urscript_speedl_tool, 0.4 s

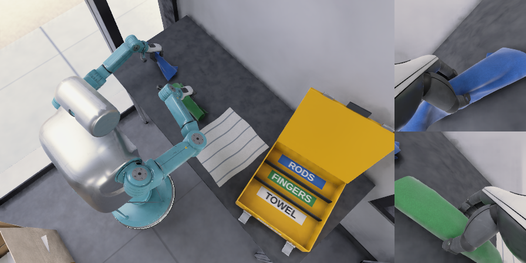R -114 1294 736, 0 100 0, 79 0 61, 49, tips 15 6 124, 21 71 126, 4 70 125. L -287 1293 1010, 0 100 0, -79 0 -61, 2, tips 16 -35 122, 21 -51 123, 4 -53 123. Base. Camera 1339, -4 92 39, 100 4 0

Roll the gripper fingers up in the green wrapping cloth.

speedl(in_tool([0.000, 0.000, -0.005, 0.00, 0.00, 0.00]), a=5) # right
rq_move(163) # right
set_thumb([0.000, 0.000, 0.000]) # right
set_index([0.000, 0.000, 0.000]) # right
set_middle([0.000, 0.000, 0.000]) # right
speedl(in_tool([0.000, 0.000, 0.000, 0.00, 0.00, 0.00]), a=5) # left
rq_move(255) # left
set_thumb([0.002, -0.011, -0.002]) # left
set_index([-0.002, 0.015, -0.002]) # left
set_middle([-0.001, 0.014, -0.001]) # left
set_base([0.000, 0.000, 0.000])
